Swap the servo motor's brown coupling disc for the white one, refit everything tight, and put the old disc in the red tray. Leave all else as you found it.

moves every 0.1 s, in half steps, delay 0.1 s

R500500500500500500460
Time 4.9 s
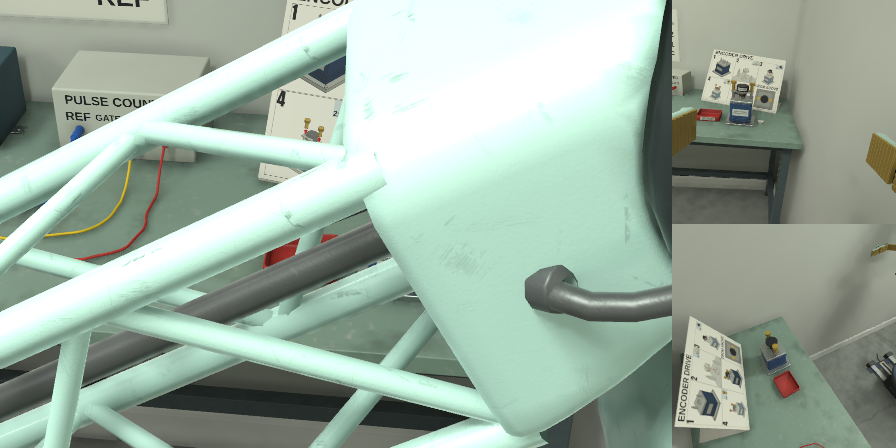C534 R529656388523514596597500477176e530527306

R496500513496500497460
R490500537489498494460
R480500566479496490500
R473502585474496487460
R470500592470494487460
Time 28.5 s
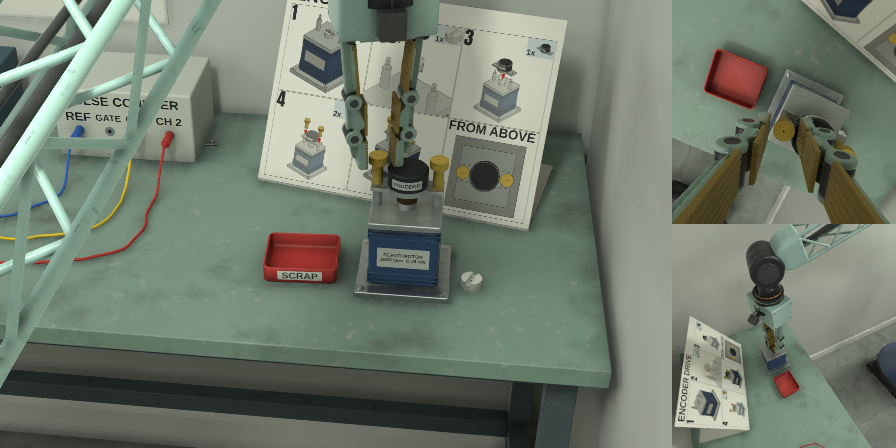C534 R514680557500600500599500511033e478557451

R500500500500518500500
hold
hold
R500500502500494500467
R500502500500486500500
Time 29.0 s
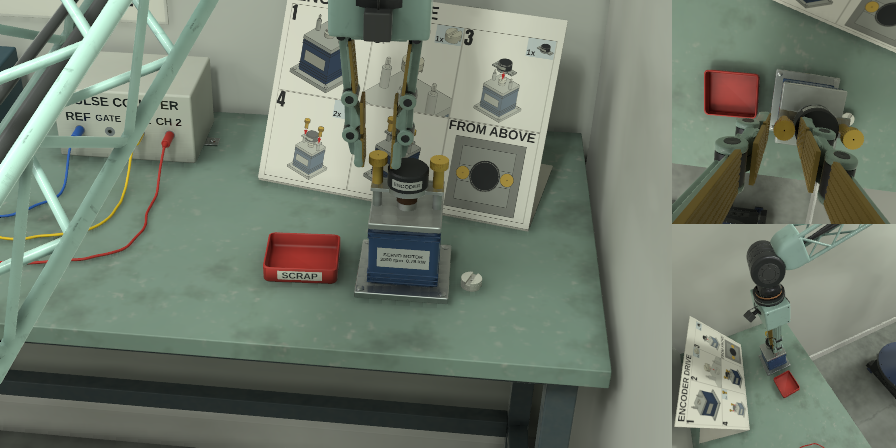C534 R514680557500600500599500489033e478557451

R500500500500462500500
R500500500500434500500
R500500500500420500500
R500500500500418500500
R500500500500418500500
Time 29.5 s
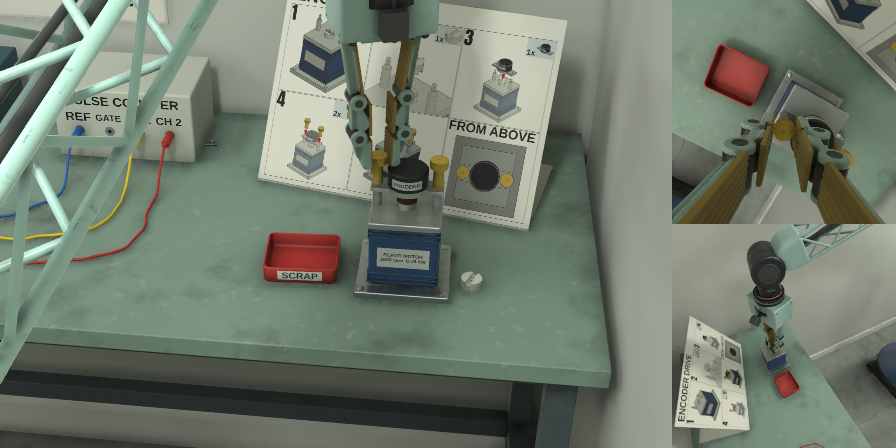C534 R514680557500600500595500532022e478556451

R500500500500418500500
R500500500500418500500
R500500500500420500500
R500500500500420500500
R500500500500418500500
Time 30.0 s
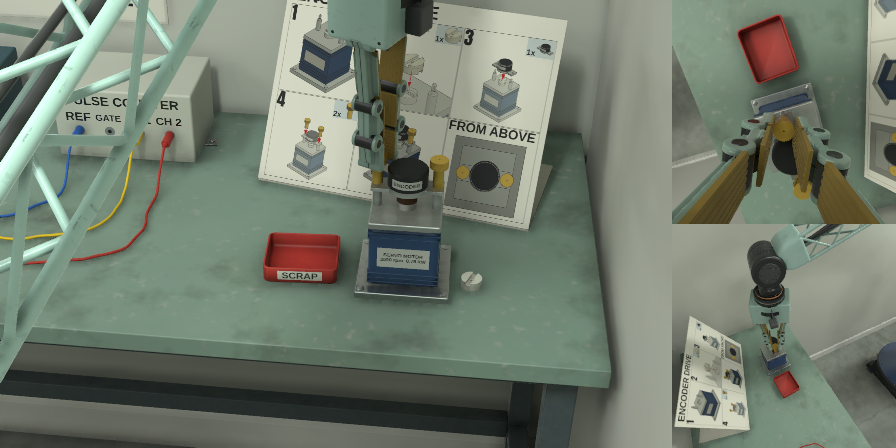C534 R514680557500600500546500589022e478556451

R500500500500418500500
R500500500500418500500
R500500500498418500500
R500500500498418500500
R500500500500420500500
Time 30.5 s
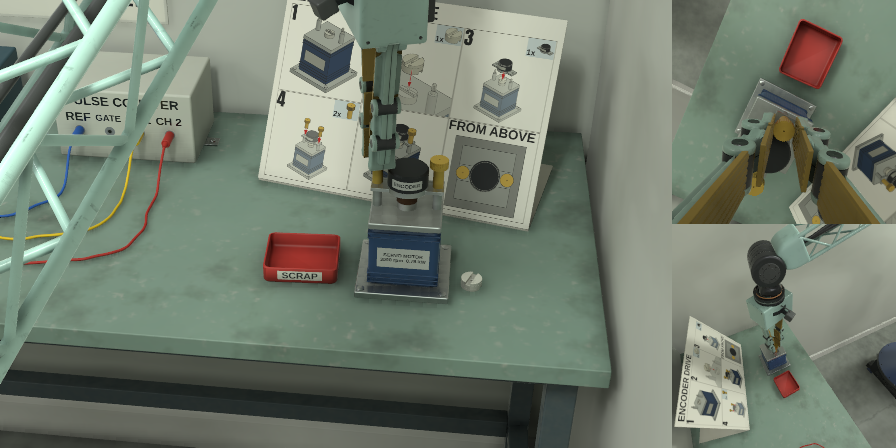C534 R514680557500600500471500596022e478556451

R500500500500420500500
R500500500500418500500
R500500500500418500500
R500500500500418500500
R500500500500418500500
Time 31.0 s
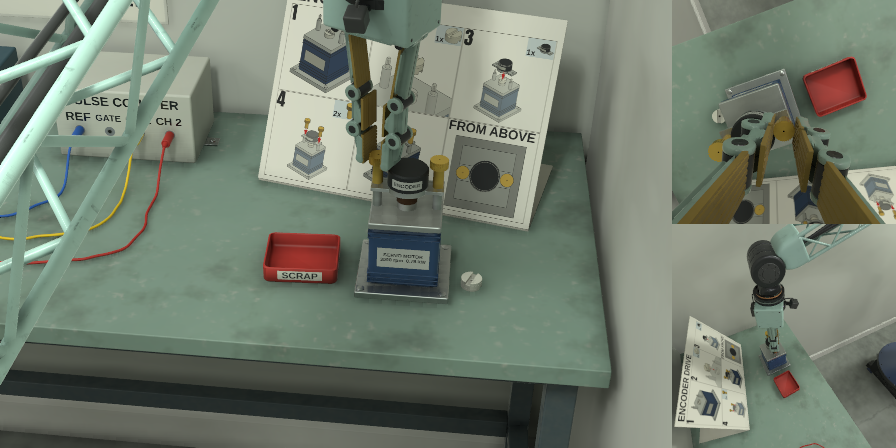C534 R514680557500600500413500549022e478556451

R500500500500418500500
R500500500500420500500
R500500500500420500500
R500500500500418500500
R500500500500418500500
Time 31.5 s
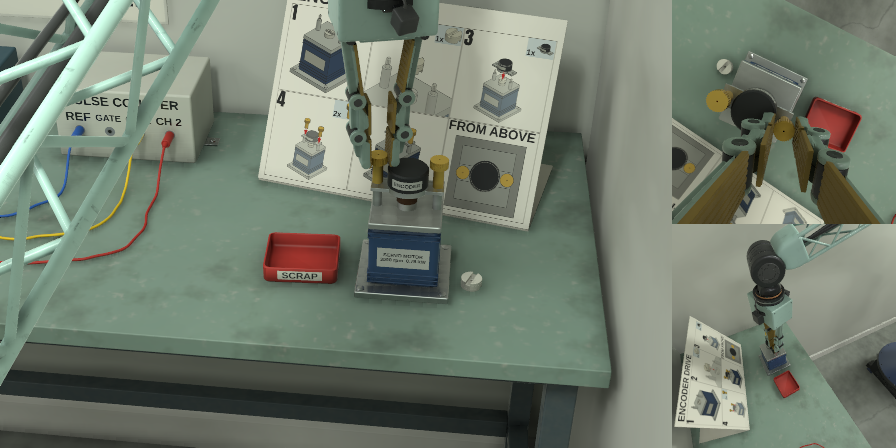C534 R514680557500600500405500468022e478557451

R500500500500420500500
R500500500500420500500
R500500500500418500500
R500500500500418500500
R500500500500418500500
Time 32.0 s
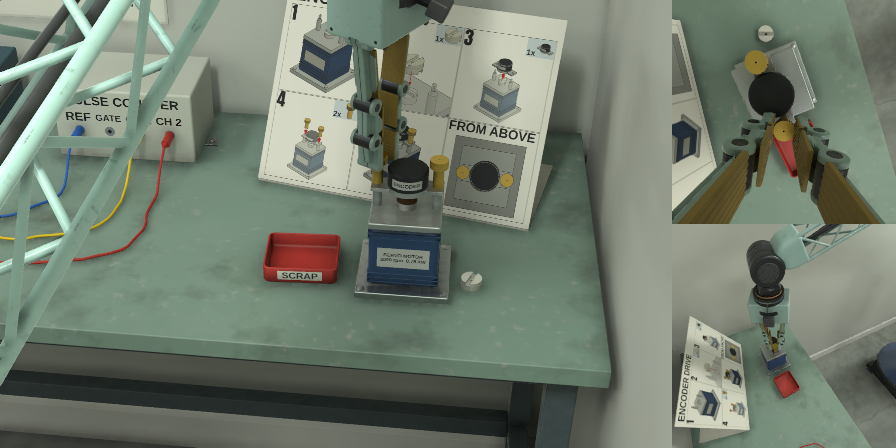C534 R514680557500600500448500415022e478557451

R500500500500418500500
R500500500500418500500
R500500500500420500500
R500500500500420500500
R500500500500418500500
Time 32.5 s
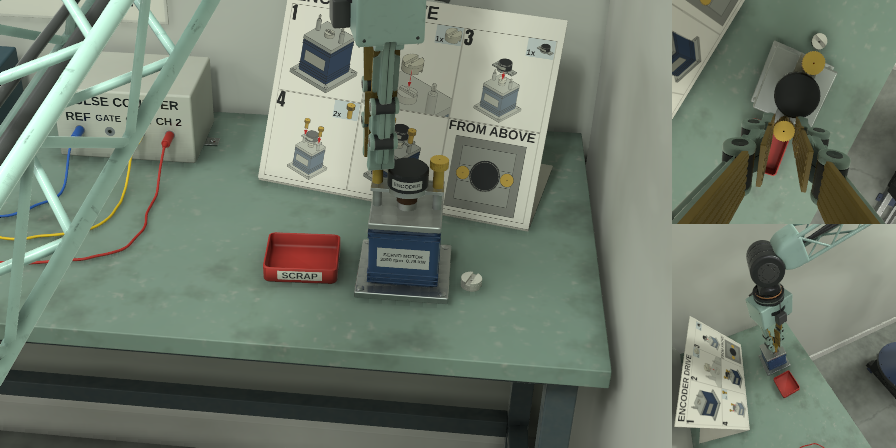C534 R514680557500600500521500402022e478557451

R500500500500418500500
R500500500500420500500
R500500500500426500500
R500500500500452500500
hold
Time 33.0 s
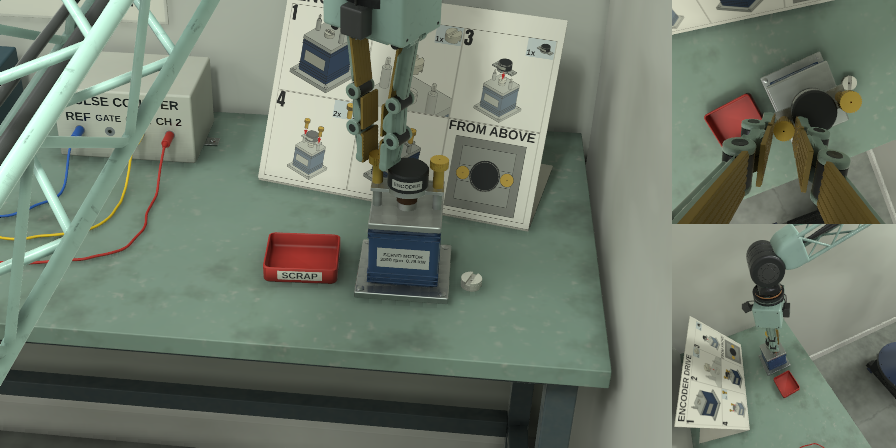C534 R514680557500600500582500443022e478557451

R500500500500498500500
hold
R500500500500500500510
R500500500500504500500
R500500500500512500500
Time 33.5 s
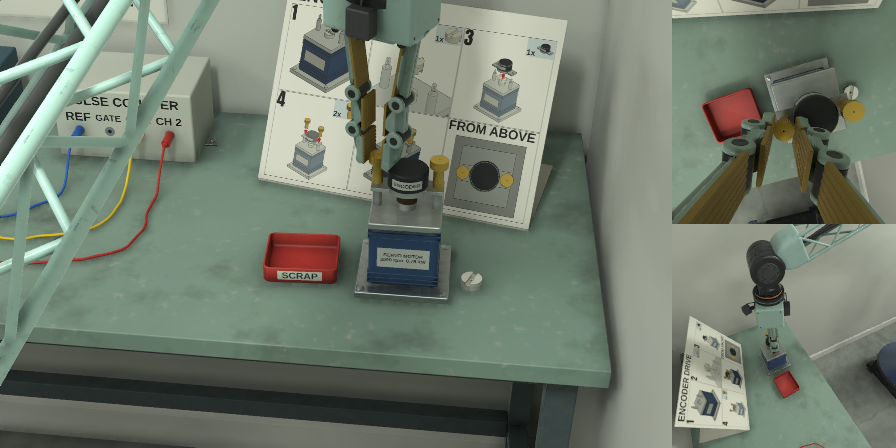C534 R514680557500600500586500449022e478557451

R500500500500538500500
R500500500500566500500
R500500500500580500500
R500500500500582500500
R500500500500582500500
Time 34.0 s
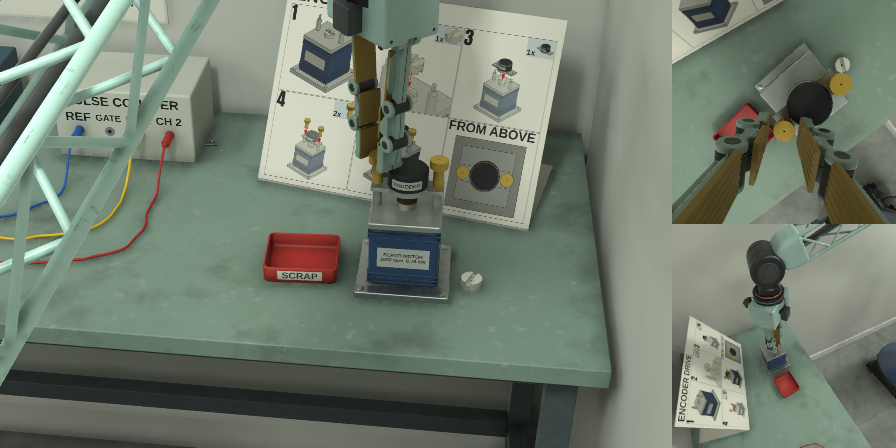C534 R514680557500600500551500414033e478557451

R500500500500582500500
R500500500500582500500
R500500500500580500500
R500500500500580500500
R500500500500582500500
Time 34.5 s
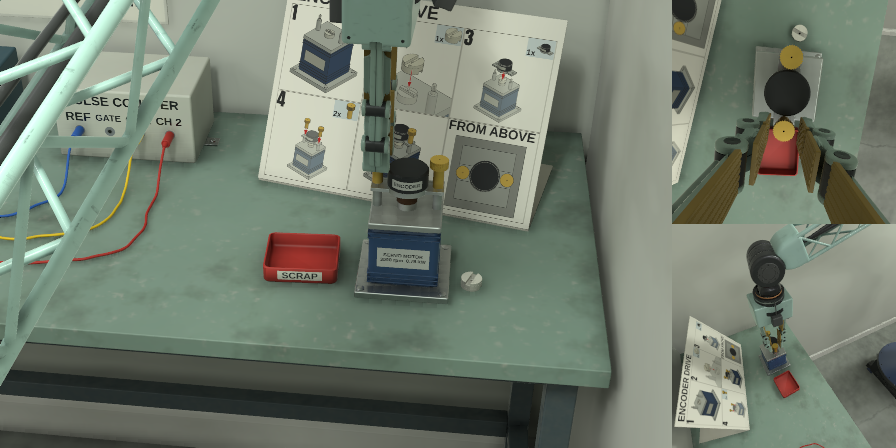C534 R514680557500600500477500403033e478557451

R500500500500582500500
R500500500500580500500
R500500500500580500500
R500500500500582500500
R500500500500582500500
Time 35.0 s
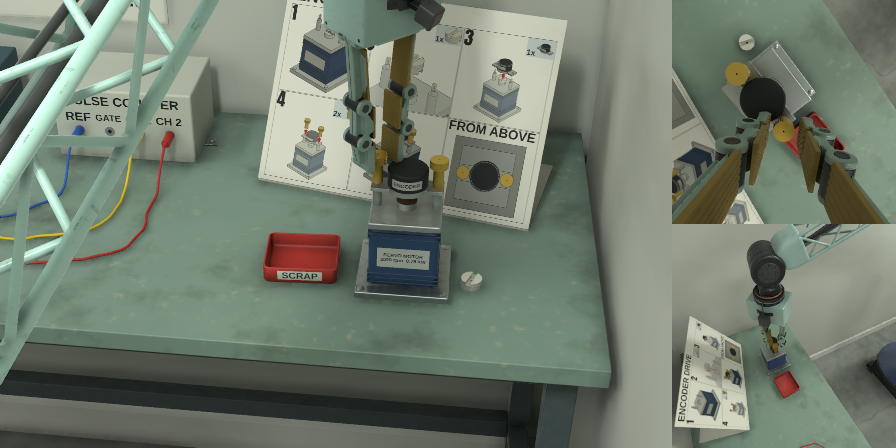C534 R514680557500600500416500446033e478556451

R500500500500580500500
R500498500500580500500
R500498502500582500500
R500500502500582500500
R500502500500580500500
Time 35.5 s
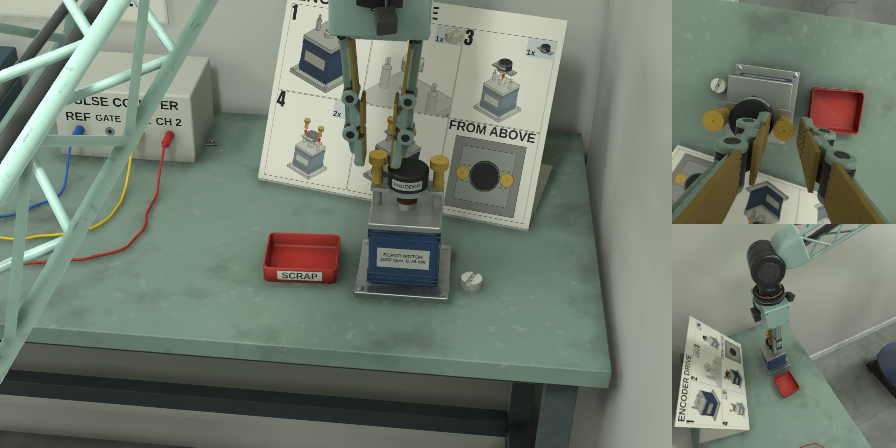C534 R514679557500600500402500520033e478556451

R500500498500580500500
R500498500500580500500
R500500500500582500500
R498502500500582500500
R498500500500580500500
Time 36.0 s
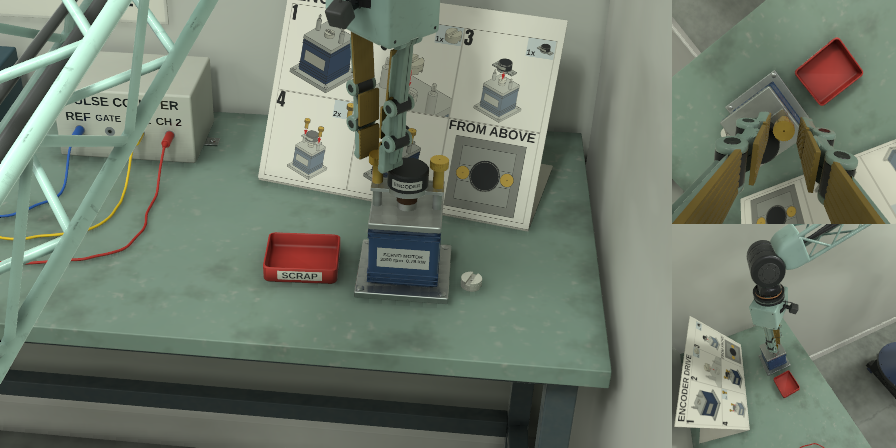C534 R514680557500600500443500582033e478556451

R500498500500580500500
R502500500500582500500
R500500500500582500500
R500500500500580500500
R500500500500580500500
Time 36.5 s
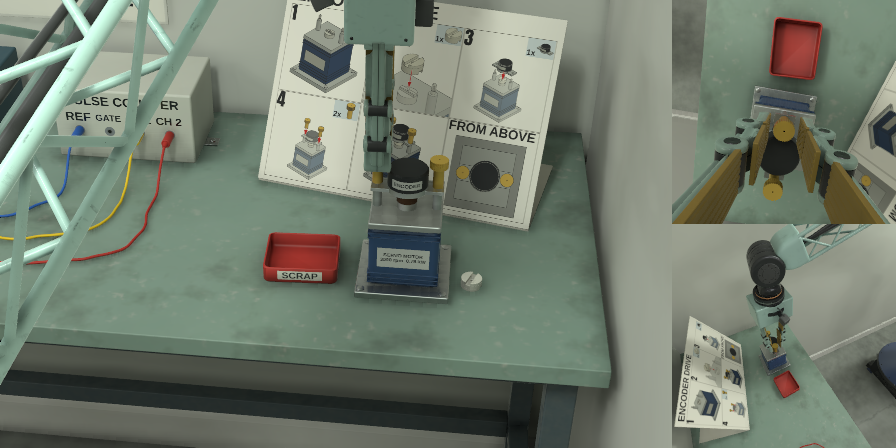C534 R513679557500600500516500599033e478556451

R500502500500582500500
R500502500500582500500
R500500500500580500500
R500500500502580500500
R500500500502582500500
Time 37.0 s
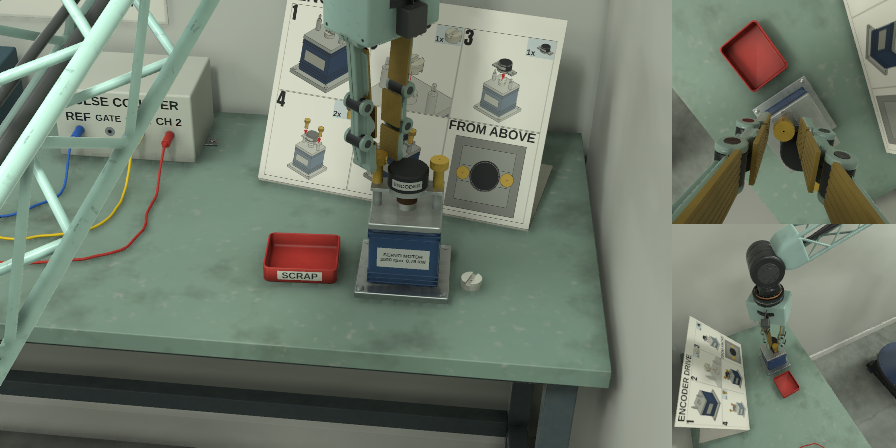C534 R514679557500600500580500561033e478557451

R500500500500582500500
R500498500500580500500
R500500500500576500500
R500498500500548500500
hold
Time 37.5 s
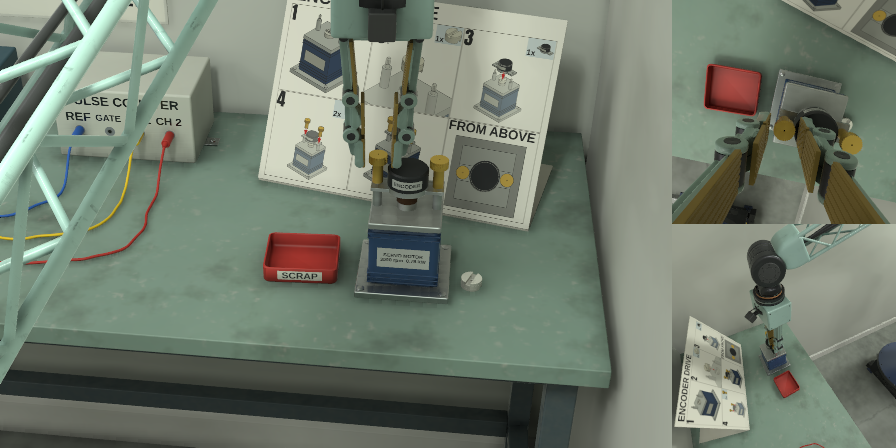C534 R514679557500600500600500492033e478556451

hold
hold
R500500500500496500467
R500500500500488500500
R500500500500462500500
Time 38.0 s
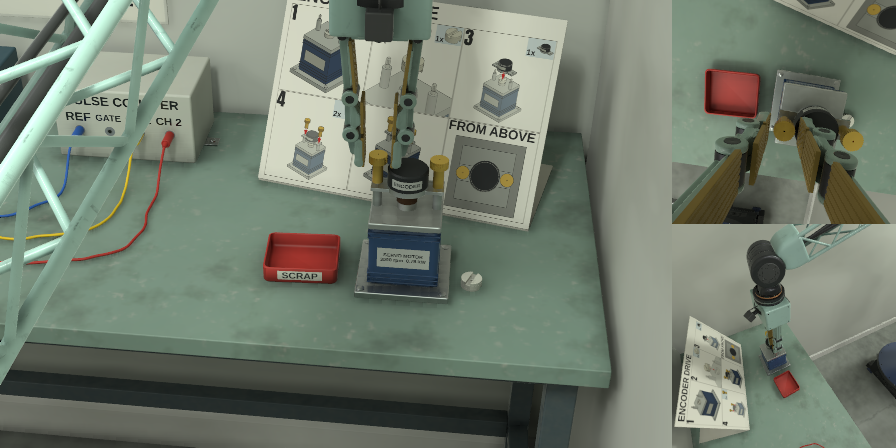C534 R514679557500600500600500492033e478556451

R500500500500434500500
R500500500500420500500
R500500500500418500500
R500500500500418500500
R500500500500418500500
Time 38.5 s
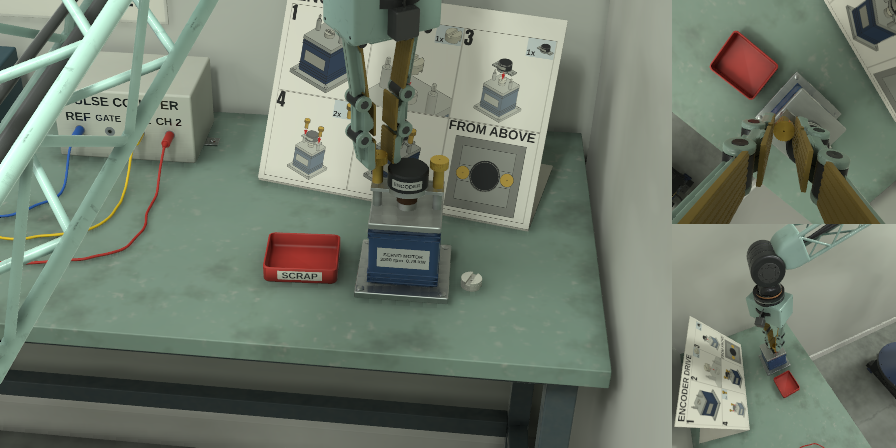C534 R514679557500600500585500553022e478556451

R500500500500418500500
R500500500500420500500
R500500500500420500500
R500500500500418500500
R500500500500418500500
